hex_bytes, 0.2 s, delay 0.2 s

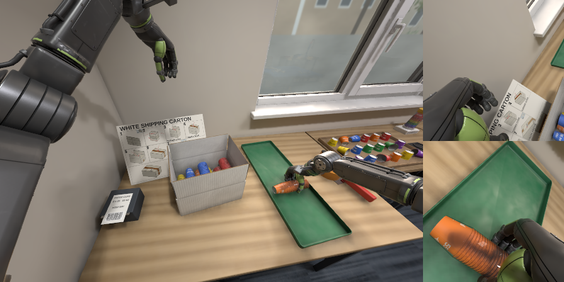R 393 588 404, 6 97 -24, -23 25 94, 48, tips 16 14 124, 21 77 125, 4 77 126, -12 77 122, -28 80 109. L -144 115 499, -1 100 -5, -28 -5 -96, 46, tips 15 -16 124, 21 -77 125, 4 -77 125, -13 -78 122, -27 -80 109. Base. Head -5 38. Camera 619, 0 61 79, 100 0 0

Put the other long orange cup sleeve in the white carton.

800800800800800800AE18018877E78007D27F48007E57EC7FF815801800800800800800800800800800859800800800800800800800800800800800800800800800800800800800800
